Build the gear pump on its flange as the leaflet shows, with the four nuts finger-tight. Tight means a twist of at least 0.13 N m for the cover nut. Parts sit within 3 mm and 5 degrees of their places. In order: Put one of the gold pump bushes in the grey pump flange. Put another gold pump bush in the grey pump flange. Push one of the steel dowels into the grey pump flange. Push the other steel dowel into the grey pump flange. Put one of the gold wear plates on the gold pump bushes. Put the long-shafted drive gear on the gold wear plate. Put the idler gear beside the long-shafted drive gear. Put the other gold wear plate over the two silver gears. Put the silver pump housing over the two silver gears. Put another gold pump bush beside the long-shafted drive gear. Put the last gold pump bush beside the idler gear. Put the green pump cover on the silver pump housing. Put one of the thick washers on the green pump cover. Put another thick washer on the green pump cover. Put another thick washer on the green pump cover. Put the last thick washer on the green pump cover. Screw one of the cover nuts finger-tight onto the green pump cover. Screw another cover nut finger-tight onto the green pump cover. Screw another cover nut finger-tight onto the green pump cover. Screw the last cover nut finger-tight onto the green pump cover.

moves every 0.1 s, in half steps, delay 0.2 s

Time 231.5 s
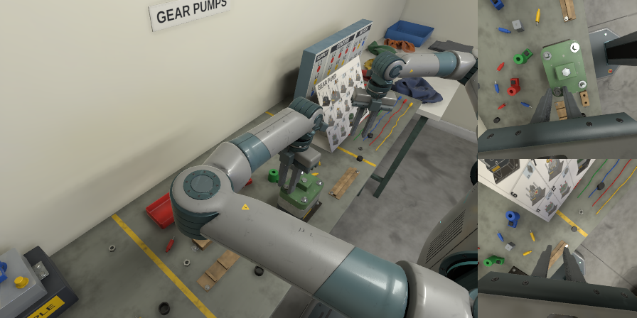C544 R620654448500600500598500479029e704592459 L544658386500600500580500440027e489591321

L501498497500362500500
L501498497500362500500
L501498497500362500500
L499498498502362499500
L499498498502362499500e498492496
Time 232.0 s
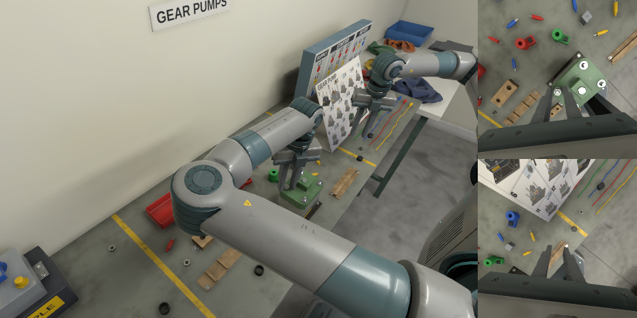C544 R620654448500600500598500479029e704592459 L544658386500600500588501547027e490589321

L500500496502362499500
L501498497500370500500
L501500497500408500500e504488503
hold
hold
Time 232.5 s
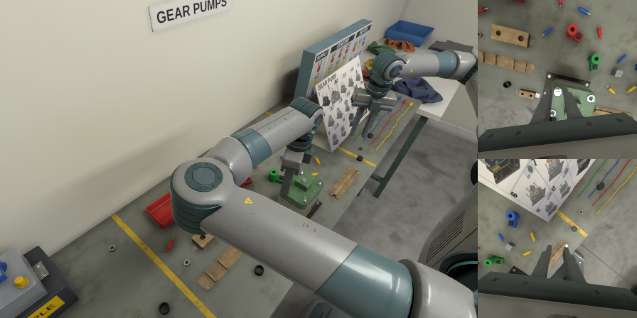C544 R620654448500600500598500479029e704592459 L544658386500600500518500598027e490587321

hold
L500498496
hold
L501498497500500500473
L501498497500502500500
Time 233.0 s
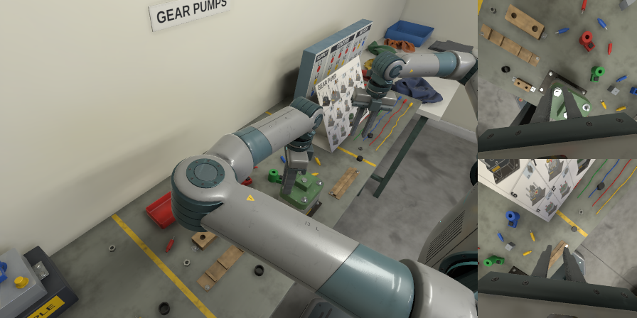C544 R620654448500600500598500479029e704592459 L544659386500600500506500600027e490586320

L501498497500520500500
L500498496500546500500
L500498496500578500500
L500498496500606500500
L500498496500624500500
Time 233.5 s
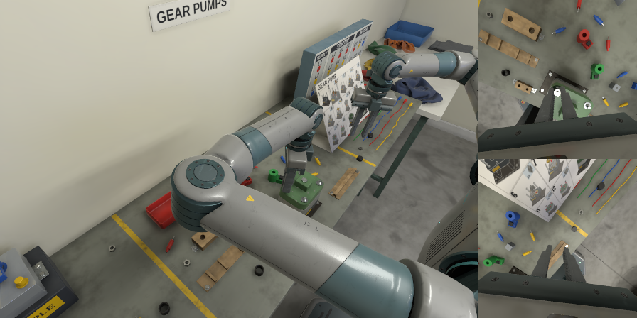C544 R620654448500600500598500479029e704592459 L544659386500600500522500598016e490587320

L500498496500634500500
L500498496500636500500e497512499
L500498496500636500500
L500498496500636500500
L500498496500636500500
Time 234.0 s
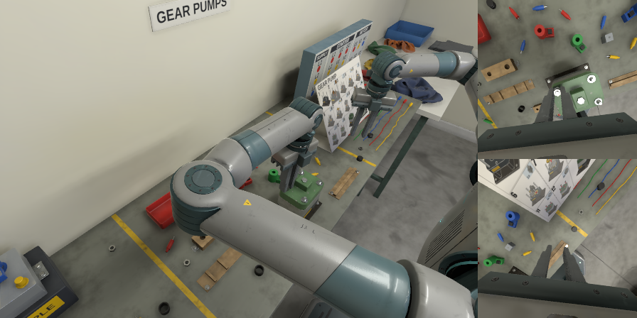C544 R620654448500600500598500479029e704591459 L544659386500600500592500540016e490590320

L500498496500636500500e501506502
L500498496500636500500
L500498496500638500500
L500498496500638500500
L500498496500636500500
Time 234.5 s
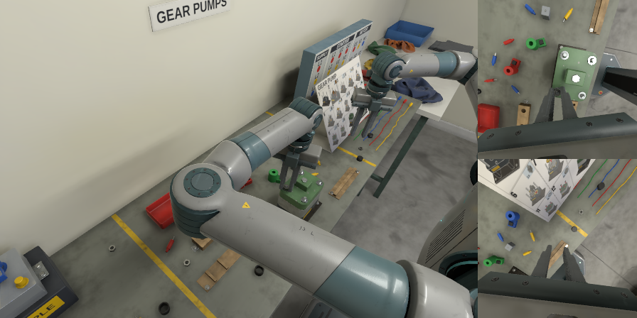C544 R620654448500600500598500479029e704592459 L544659386500600500582500443016e489592320

L498498496500636500500
L498498496500636500500e502508504
L498498496500638500500
L498498496500638500500
L498500496500638500500e501508502
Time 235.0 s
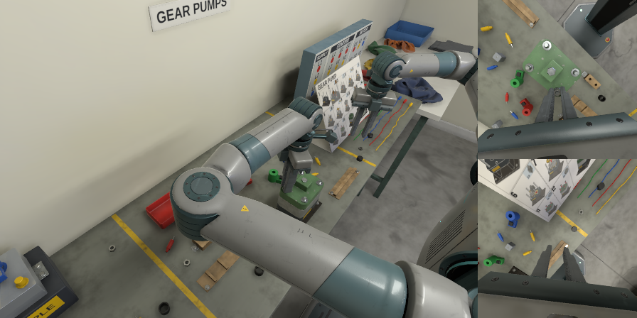C544 R620654448500600500598500479029e704591459 L544659386500600500494500400016e489594321

L498500496500624500500
L498500496500602500500
L498500496500576500500
L498500496500556500500
L498498496500536500500
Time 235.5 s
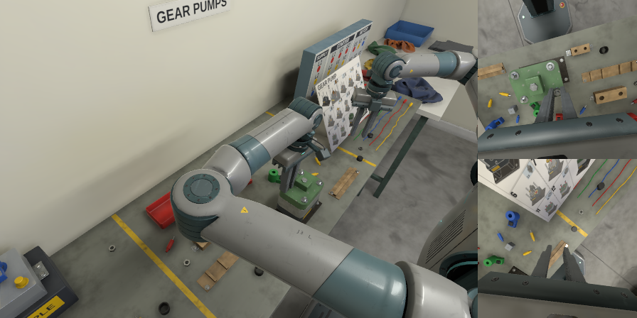C544 R620654448500600500598500479029e704592459 L544659386500600500418500443016e489595321

L498498496500520500500
hold
hold
hold
L498498496501502502511
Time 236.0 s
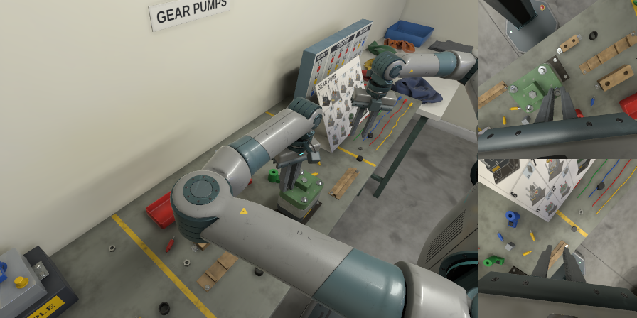C544 R620654448500600500598500479029e704592459 L544659386500600500408500461016e489596321

hold
hold
L501500497
hold
hold
L501498497
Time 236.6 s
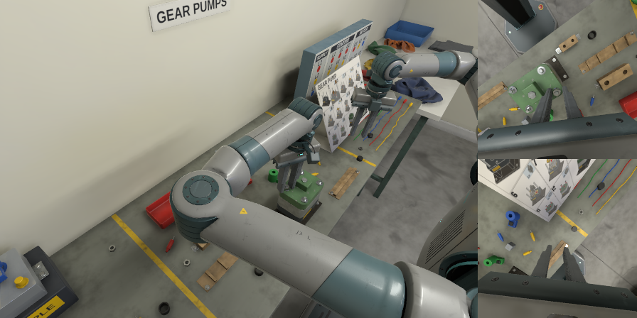C544 R620654448500600500598500479029e704592459 L544659385500600500408500462027e489595321

hold
hold
L501476497502500499507
L498454496502496499500
L492430493500484500500e498456492
L482424484500464500500e496446482
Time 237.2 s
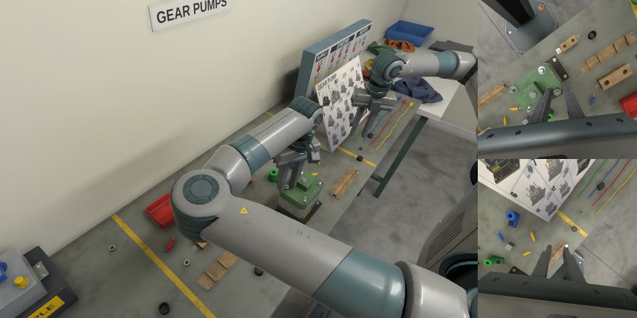C544 R620654448500600500598500479029e704592459 L544656386500600500408500461034e489594321

L452442469500438500500
L425470454500416500500
L407498442499402498500
L400516439499396498500
L402528438500394500500e468510404
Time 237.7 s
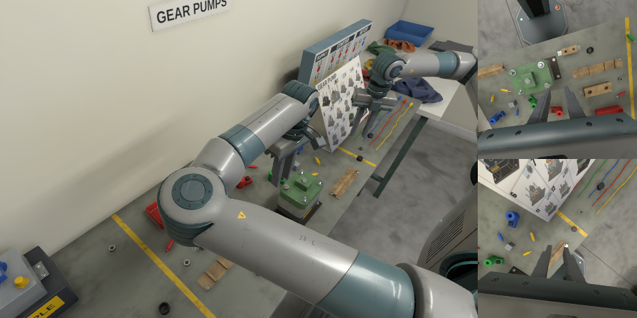C544 R620654448500600500598500479029e704592459 L533646379500600500435500424034e485587309

L406534441500394500500
L407536442500394500500
L407540442500394500500
L407544442498394501500
L407546442498394501500
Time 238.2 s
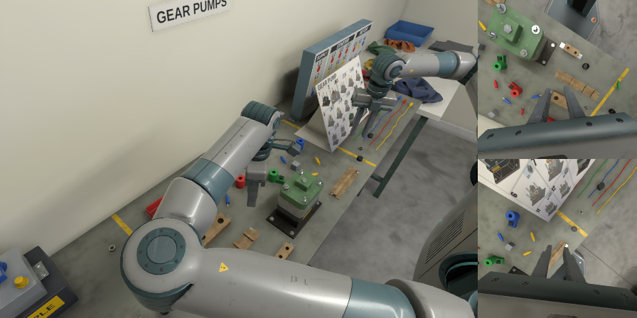C544 R620654448500600500598500479029e704592459 L512653367501600501510500400034e479590288

L407548444498394501500e492522426
L409550443500394500500
L411550442501394502500
L412554444501394502500
L413556446500394500500
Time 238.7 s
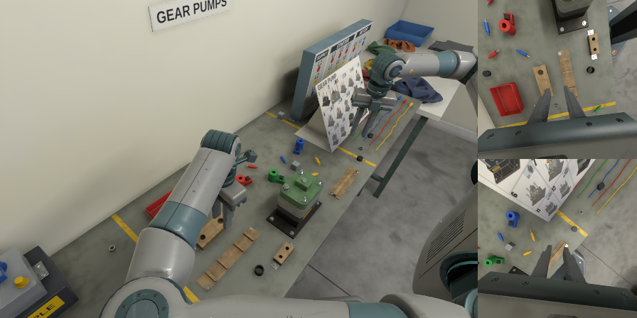C544 R620654447500600500598500479029e704591459 L492664355501600500578500438034e477596271

L414558448500394500500e503528450
L417564451500396500500e504528456
L428568454498402501500e503524465
L452566468498428501500e503528479
L474558483501458502500
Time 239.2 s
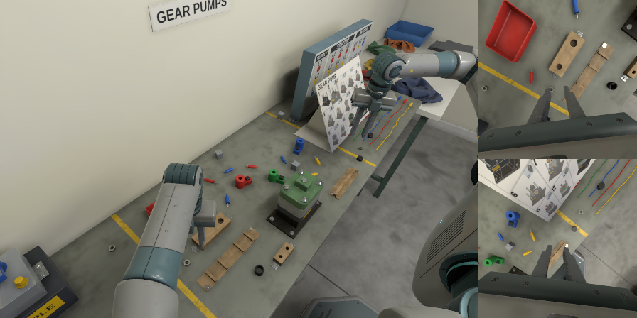C544 R620654447500600500598500479029e704592459 L474678344501600500599499512034e477602259

L490538494501482502500
hold
hold
hold
hold
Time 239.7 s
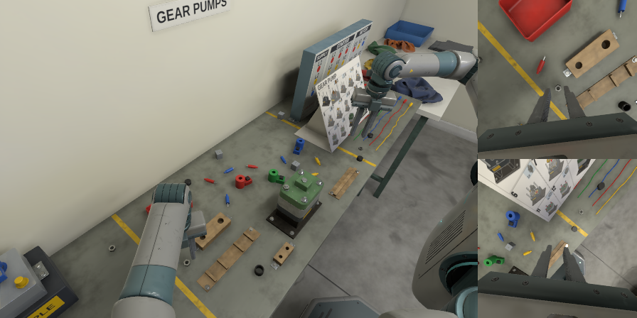C544 R620654447500600500598500479029e704591459 L470686342500600500595500530034e478606258

hold
hold
L503498501
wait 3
L503506496500498500500
L503516496
L505528496500496500500
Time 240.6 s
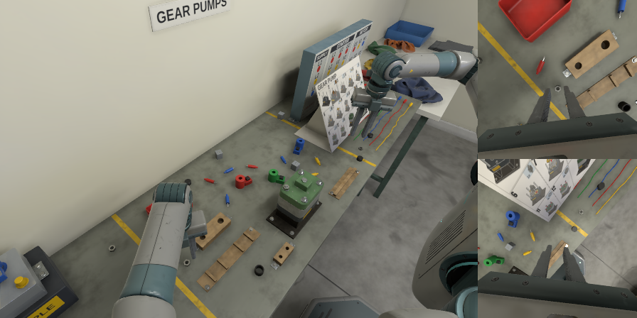C544 R620654447500600500598500479029e704591459 L470686343500600500595500530034e478606258

L503534496
L503534496
L501528497
L502516499
hold
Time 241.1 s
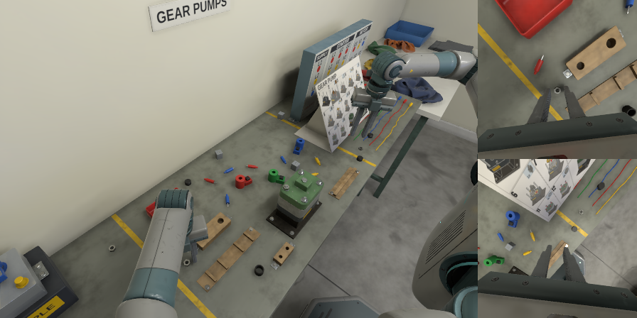C544 R620654447500600500598500479029e704591459 L471693342500600500595500532034e478609259

hold
hold
L501498497500500500466
hold
hold
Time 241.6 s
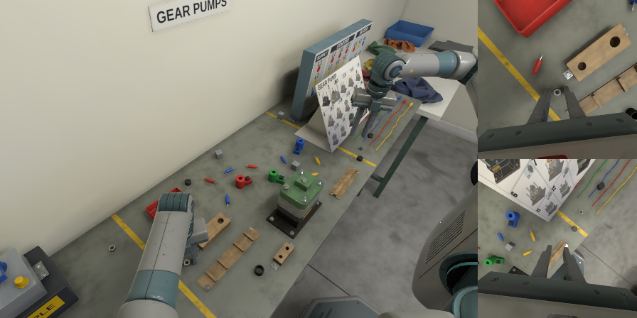C544 R620654447500600500598500479029e704591459 L471694342500600500595500532032e478610259

hold
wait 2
L500478500
L502456499
L502428499500498500500
L510414502500494500500e497460499
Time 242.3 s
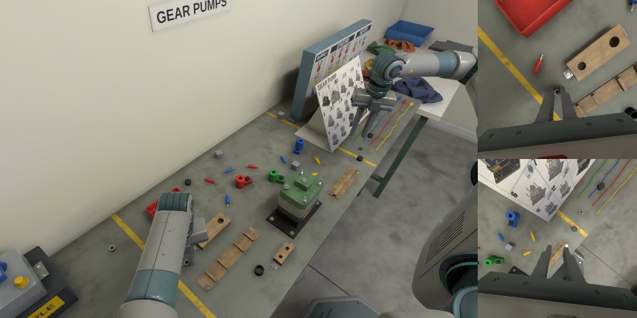C544 R620654447500600500598500479029e704591459 L471691342500600500595500532016e478608258

L536410512500482500500e496458511
L567414524500468500500e496462524
L592422532500460500500e495466540
L603428536499456498500
L608436537499454498500
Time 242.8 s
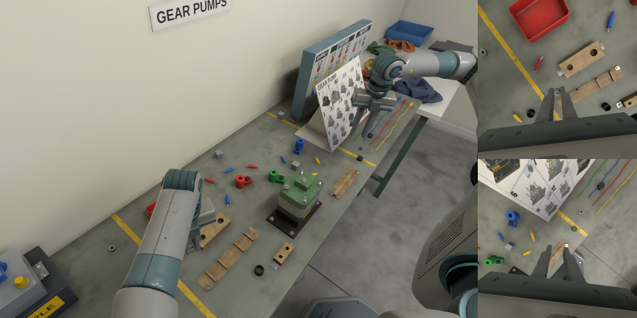C544 R620654447500600500598500479029e704592459 L480673346499600501588500547016e477600260

L608440537499454498500
L611442538499454498500
L612444540499456498500
L614446539499456498500
L614448539500454500500e509458584
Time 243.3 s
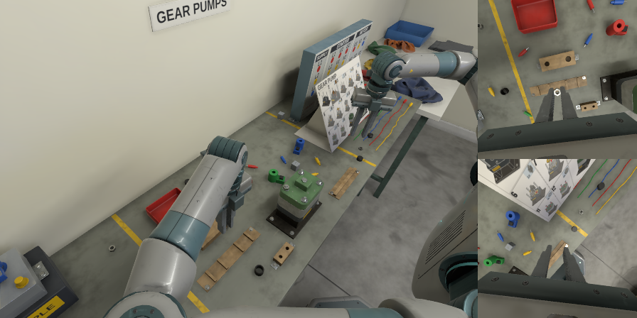C544 R620654447500600500598500479029e704592459 L503660355500600500568500574016e477594274

L616452540502454499500
L616454540502454499500
L616456540501454497500
L616460540499454498500
L617466542499454498500
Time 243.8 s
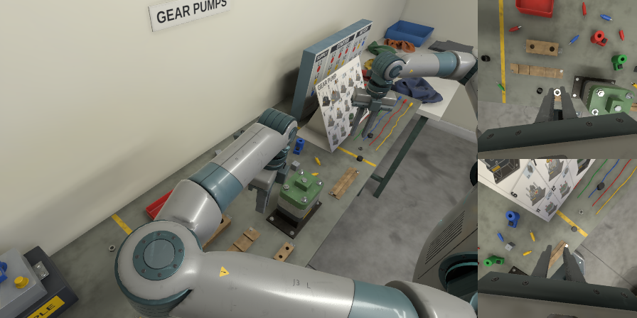C544 R620654448500600500598500479029e704592459 L528649364499600500539500592016e480585294

L619476541500456500500
L613498538502456499500
L598524534502458499500
L565544520501470497500
L532552507
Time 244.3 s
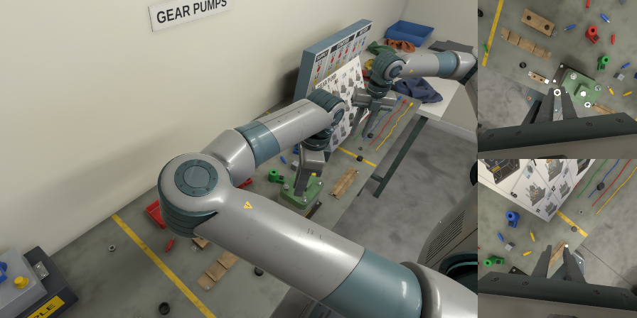C544 R620654448500600500598500479029e704592459 L553647373499600500507500600016e490579317

L509538500
L501520497
hold
hold
hold
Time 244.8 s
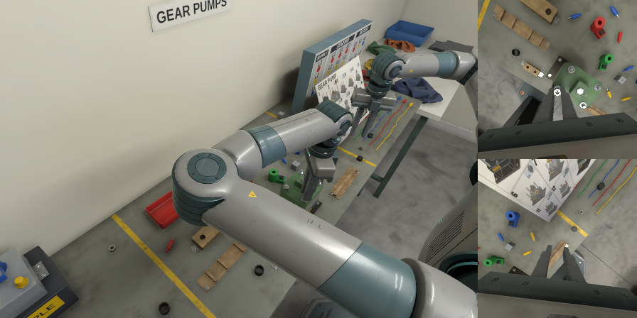C544 R620654447500600500598500479029e704592459 L557654375500600500500500600016e491583321

hold
hold
hold
L497498495
hold
hold
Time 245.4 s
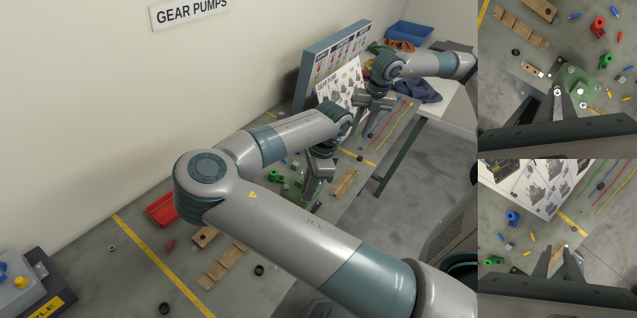C544 R620654448500600500598500479029e704592459 L557654375500600500500500600016e491583321

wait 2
L501500497
L501502497
L501506497
L501508497
L501508497
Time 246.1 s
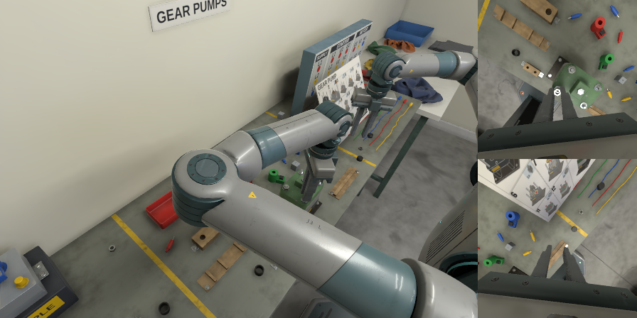C544 R620654448500600500598500479029e704592459 L556655374500600500500500600016e491583321

L501508497
L498508496
L498508496
hold
L500502496
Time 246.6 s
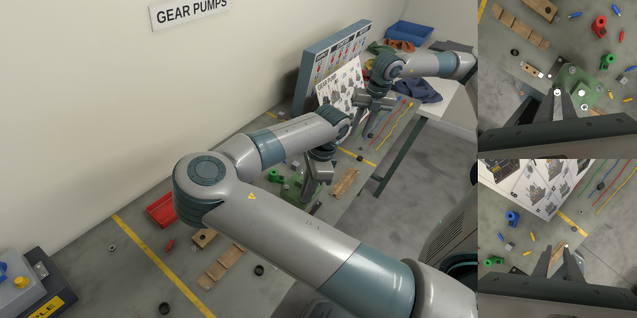C544 R620654448500600500598500479029e704592459 L556657375500600500500500600016e490585321

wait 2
L500502496500502500500
L500502496500508500500
L500502496500532500500
L500502496501560502500e502502504
L500502496501592502500
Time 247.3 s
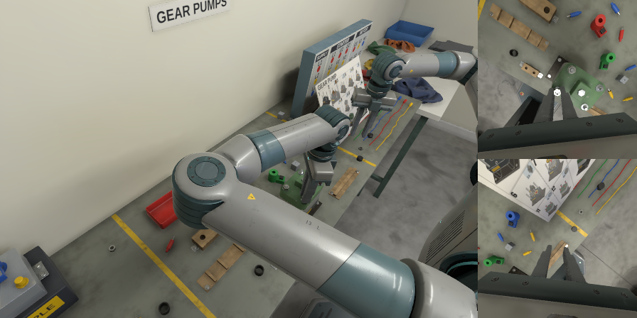C544 R620654448500600500598500479029e704592459 L556657375500600500506500600016e490585321

L500502496500616500500
L500502496500630500500
L499502494500634500500
L499502494500634500500
L499502494498634501500
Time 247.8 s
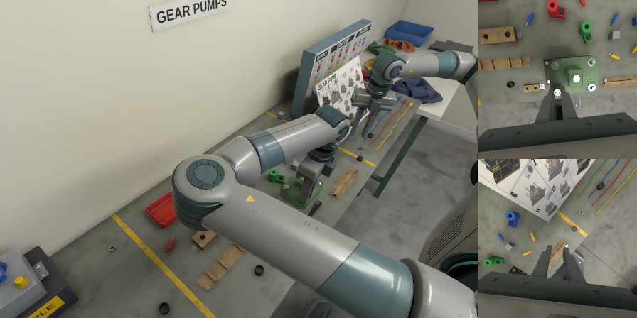C544 R620654448500600500598500479029e704592459 L557657375500600501577499564016e490587321

L497502495499634503500
L497502495501636502500e502514504
L497502495501636502500
L497502495501634502500
L497502495499634503500
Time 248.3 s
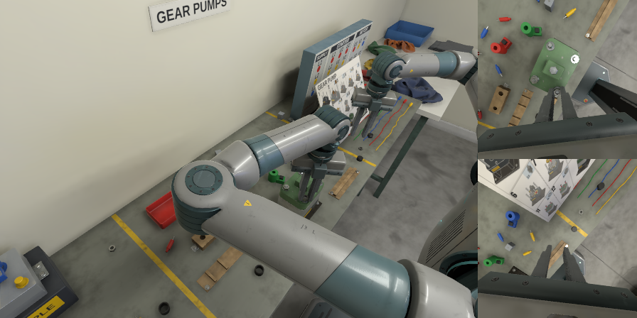C544 R620654448500600500598500479029e704591459 L557657375500600501595500469016e490590321

L497502495499634503500
L497502495499636503500
L497502495501636502500
L497502495501636502500e500506500
L497502495501634502500
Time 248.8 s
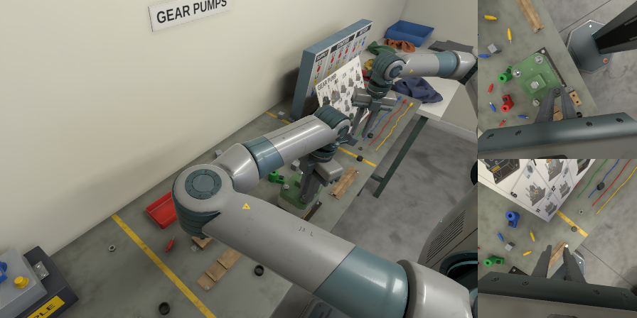C544 R620654448500600500598500479029e704591459 L557657375500600500526500403016e490593322

L497502495501634502500
L496502495501634502500
L496502495501634502500
L496502497501636502500
L496502497501636502500
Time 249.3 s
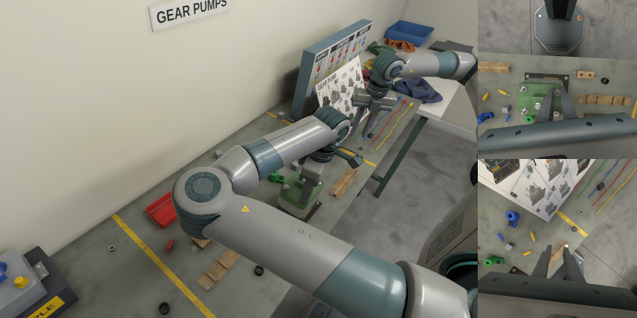C544 R620654448500600500598500479029e704592459 L557657375500600500433500426016e490595322

L498502496500634500500
L498502496501634502500
L498502496501634502500
L498502496501636502500e501508502
L498502496500628500500
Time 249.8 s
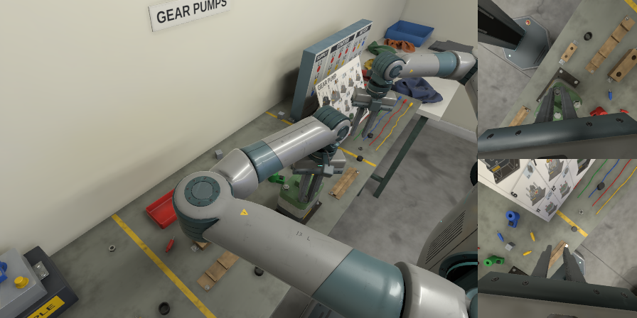C544 R620654448500600500598500479029e704592459 L557657374500600500401500517016e490598322

L498502496500590500500
L498502496500548500500
hold
hold
hold
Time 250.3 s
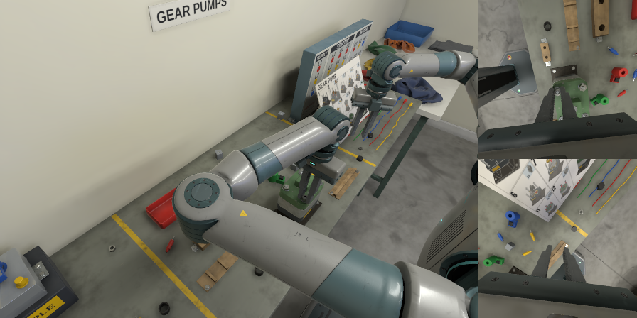C544 R620654448500600500598500479029e704591459 L557657375500600500428500569016e490598322

hold
L501498497
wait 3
L498500496500498500511
L498502496500490500500
L498502496500466500500
L498500496500438500500
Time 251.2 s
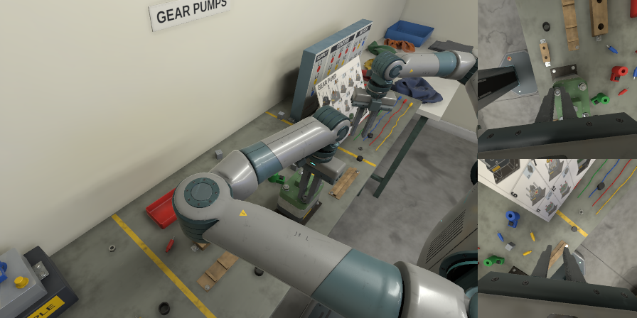C544 R620654448500600500598500479029e704591459 L556657374500600500427500569027e490598322

L501498497500406500500
L501498497500384500500
L501498497500370500500
L501498497500364500500
L501498497500362500500
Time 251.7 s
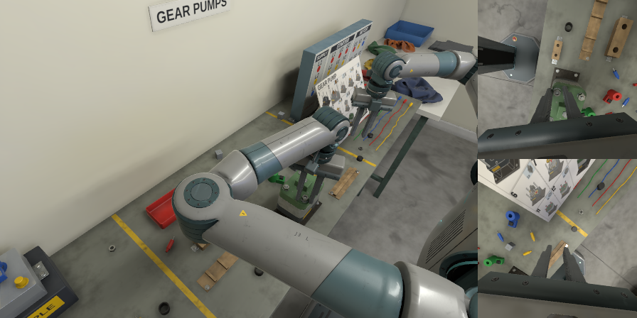C544 R620654448500600500598500479029e704591459 L556658374500600500401500517027e490598322

L501498497500362500500
L500500496500362500500e499490498
L500500496500362500500
L500498496500362500500
L501498497500364500500
